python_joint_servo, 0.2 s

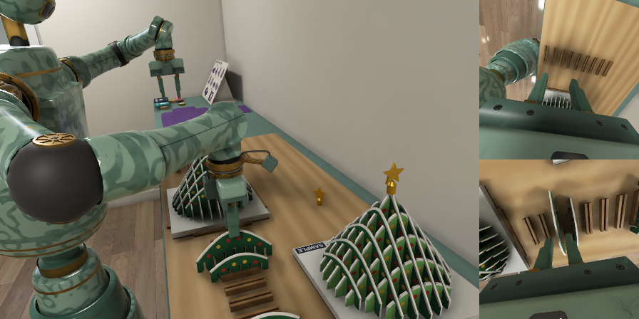R joints 84 62 -86 110 -130 103 16, 442 -310 104, 0 0 -100, 0 -100 0, 24. L joints 112 64 -85 123 150 -127 15, 380 280 277, 0 0 -100, 100 0 0, 40. Torso joints 346. Base. Camera 348 -852 472, 20 90 -38, 97 -25 -8
right.servo_j([1.464, 1.085, -1.502, 1.922, -2.271, 1.798, 0.273])
right.gripper.move(0.024)
left.servo_j([1.947, 1.123, -1.490, 2.144, 2.625, -2.211, 0.270])
left.gripper.move(0.040)
torso.move(0.346)
base.move(0.000, 0.000, 0.000)

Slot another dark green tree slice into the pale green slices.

right.servo_j([1.449, 1.082, -1.504, 1.916, -2.276, 1.780, 0.280])
